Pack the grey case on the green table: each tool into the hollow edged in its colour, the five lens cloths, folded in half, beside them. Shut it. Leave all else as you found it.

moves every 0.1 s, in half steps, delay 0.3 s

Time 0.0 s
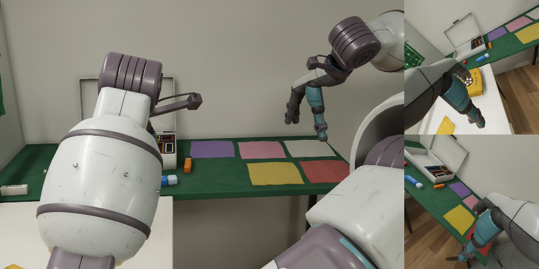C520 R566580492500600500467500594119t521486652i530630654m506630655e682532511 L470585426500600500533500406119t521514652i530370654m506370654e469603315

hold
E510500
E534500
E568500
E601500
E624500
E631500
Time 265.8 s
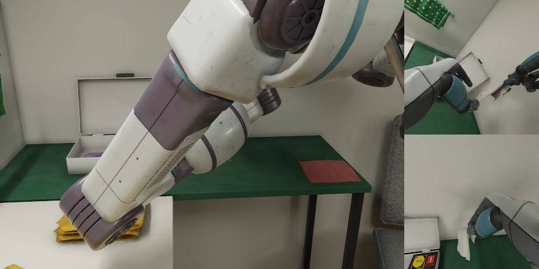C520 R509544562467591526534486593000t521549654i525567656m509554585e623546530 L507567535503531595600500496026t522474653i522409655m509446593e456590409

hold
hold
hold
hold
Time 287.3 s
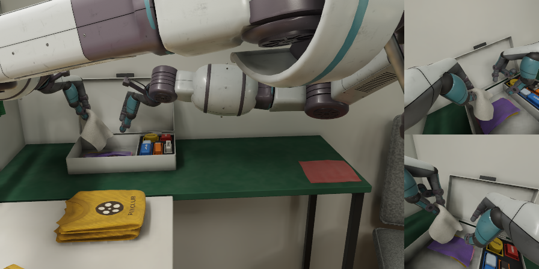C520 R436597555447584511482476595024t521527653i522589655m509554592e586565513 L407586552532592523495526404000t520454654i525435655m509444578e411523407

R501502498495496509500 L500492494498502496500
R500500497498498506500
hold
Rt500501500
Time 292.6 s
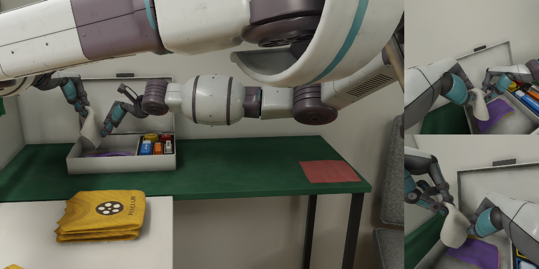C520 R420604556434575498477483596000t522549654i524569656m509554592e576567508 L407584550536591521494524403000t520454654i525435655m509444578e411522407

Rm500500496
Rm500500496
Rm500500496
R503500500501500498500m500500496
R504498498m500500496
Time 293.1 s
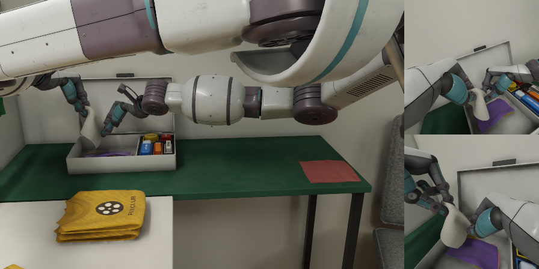C520 R420604556434575498477483596000t522549654i524568656m509554586e576567508 L407584550536591521494524403000t520454654i525435655m509444578e411522407

R504494498503502497500m500500496
R506494500503502497500m500500496
R507492501502502494500m500501497 L499500502502498501500
R508492499504502493500
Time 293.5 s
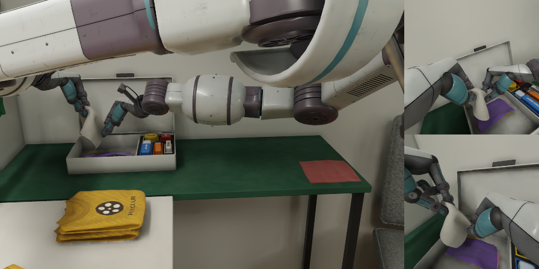C520 R421603556435576499478482596000t522549654i524568656m509554581e576567508 L407584550536591521494524403000t520454654i525435655m509444578e411522407

R510488498504502493500m500502499 L500500503
R511490496504504493500 L500502503500500503500
R511488499505504491500 L500504503
R510486498505502491500 L500504503502500501500
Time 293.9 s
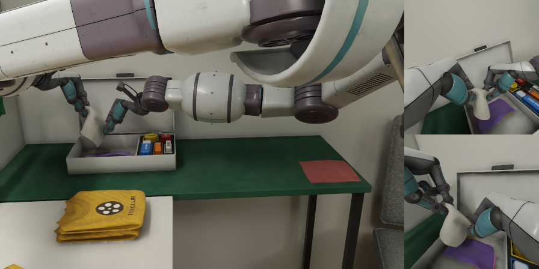C520 R423602555439579502479481596000t522549654i524568656m509555579e577566509 L407584551535591522495525403000t520454654i525435655m509444578e411522407

R510488501505502491500 L499504502502498501500
R508490499503504490500e498486509 L500504503502498501500
R510488498503504490500e495484509 L500504503503498503500
R510488498505504491500e496486507 L500504503
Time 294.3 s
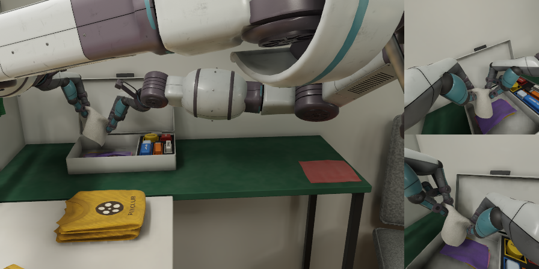C520 R426600555443582506479479596000t522549654i524568656m509556579e577565510 L407585551534591522495525403000t520454654i525435655m509444578e411522407

R510492498505502491500 L500506503500500503500
R510492498505502491500 L502508504500500503500
R510490501505504491500 L500508506
R508492499505504491500 L502508504502498501500
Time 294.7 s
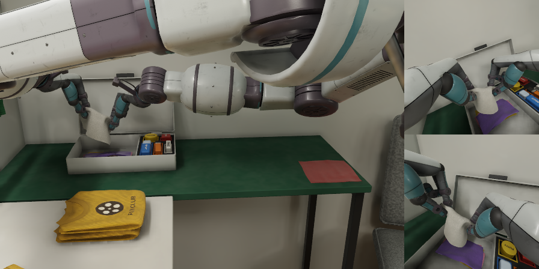C520 R428598555449586510480477595000t522549654i524568656m509556579e577562512 L407586552532592523495526404000t520454654i525435655m509444578e411523407

R507490498503504490500 L502506504
R508492499503502490500 L500508503503498503500
R508492499505502491500 L502508504e500498503
R510494498505504491500 L503512505
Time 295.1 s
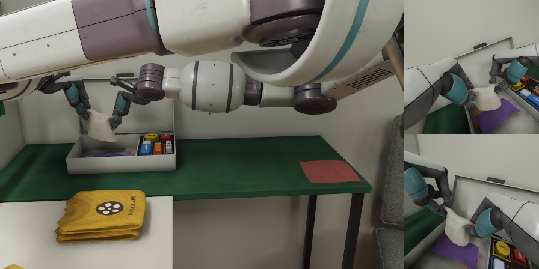C520 R430596555455588514482475595000t522549654i524568656m509556579e576560512 L407588553531592525496527404000t520454654i525435655m509444578e411523407

R508492499505504491500 L502510507500500503500
R508494499505504491500 L502514504500500503500
R507494501505502491500 L502510504
R504494498504502493500 L505510504502498501500
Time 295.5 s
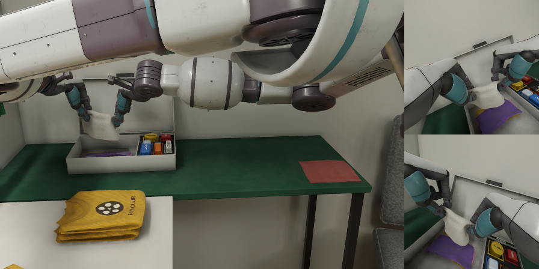C520 R432594555460590518482473595000t522549654i524568656m509556579e575559513 L408589554529592526496528404000t520454654i525435655m509444578e412524408

R506496500502502494500 L503508503
R506498500502502494500 L503508503502500501500
R504498501501502496500 L502506504502500501500
R500498500501502496500
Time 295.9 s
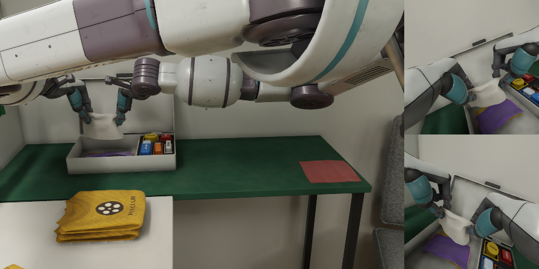C520 R434594555465591521482471594000t522549654i524568656m509556579e574558513 L408592555528592526497528404000t520454654i525435655m509444578e412525408

L500504500
hold
R501500498
hold
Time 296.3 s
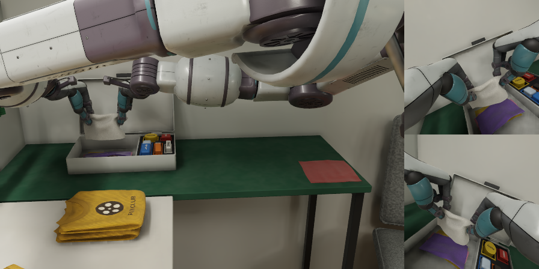C520 R434593555468592523483471594000t522549654i524568656m509556579e573557513 L408593555528592527496529404000t520454654i525435655m509444578e412525409

hold
hold
hold
hold
hold
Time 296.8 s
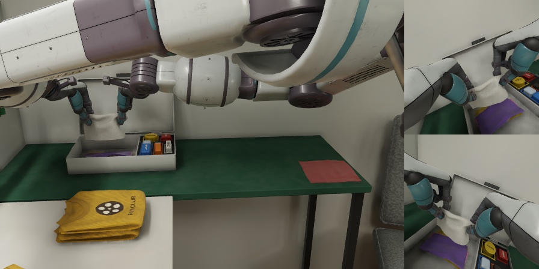C520 R434593555468592522483471594000t522549654i524568656m509556579e573557513 L408593555528592527496529404000t520454654i525435655m509444578e412526409

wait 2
R500502503502500501500 L500502503
R499506504 L500504506502500501500
R501510508503500500500 L499508507503500503500
R501510508504500498500 L498512509503500503500
R501512511504500498500 L498512512504500501500
R498514512504500498500 L500512513506498502500
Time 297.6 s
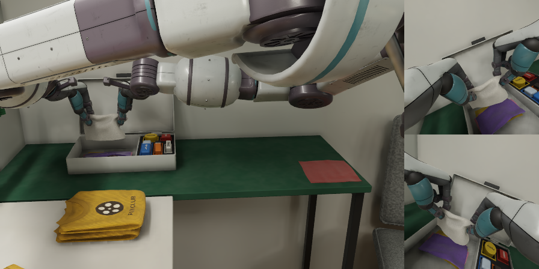C520 R434594556468592523483470594000t522549654i524568656m509556579e573557513 L408593556527592528496530405000t520454654i525435655m509444578e413526409

R500514513506502500500e496498502 L498514512506498502500
R499512510506502500500 L498514512
R501512511506500500500 L498514512504500501500
R500514513504500498500 L498512512506500502500
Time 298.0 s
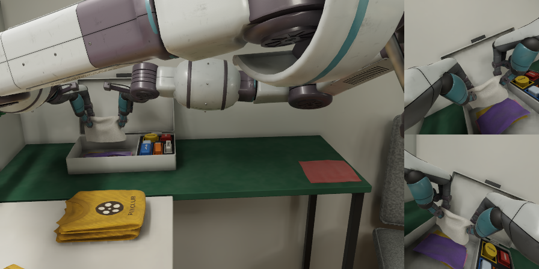C520 R434597559469591527483466593000t522549654i524568656m509556579e572557513 L408597559525591531496533406000t520454654i525435655m509444578e414530411

R501516511504500498500 L499516507505500504500
R500516506504500498500 L498518506503498503500
R500516503 L499516504
R501518498 L501518498503500500500
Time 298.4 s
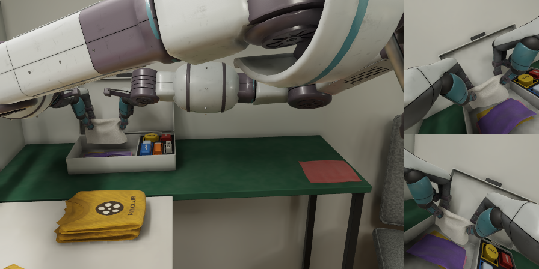C520 R434600561470591530483464592000t522549654i524568656m509556579e572558512 L407599561524591534496536407000t520454654i525435655m509444578e416533412

R501516493 L501514493
R500514487 L500514487
R500508484 L500508487e495496488
R501506483 L501510483
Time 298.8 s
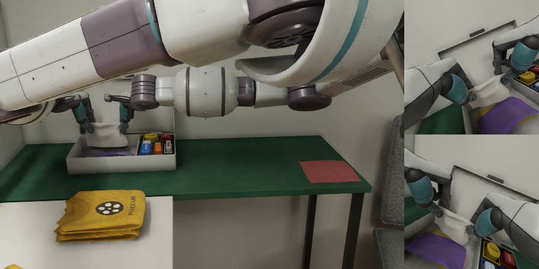C520 R435604561470590531483463591000t522549654i524568656m509556579e572559511 L407603561524590535496537407000t520454654i525435655m509444578e417536412

R503506484 L501508483
R501506483 L500506482
R501506483 L501504483
R500506484e500500497 L501504483
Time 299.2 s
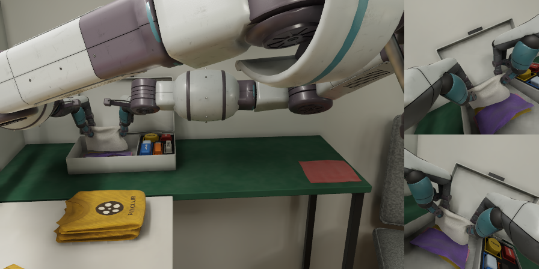C520 R435605557470590531483463591000t522549654i524568656m509556579e572561510 L407604557524590535496537407000t520454654i525435655m509444578e415536409

R502504488e500498500 L500502487
R501502493 L501502493
R501504496
hold
